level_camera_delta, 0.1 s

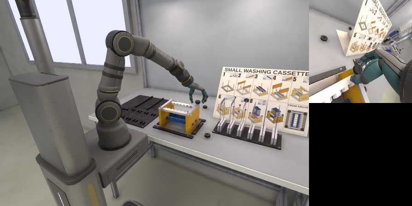R 199 377 854, 1 100 0, 100 -1 -5, 42, tips 13 12 104, 18 67 105, 4 67 105. Base. Camera 502, -3 40 92, 100 8 0

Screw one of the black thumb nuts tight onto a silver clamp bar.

R500500500500500500465t503523499i501484498m499484497
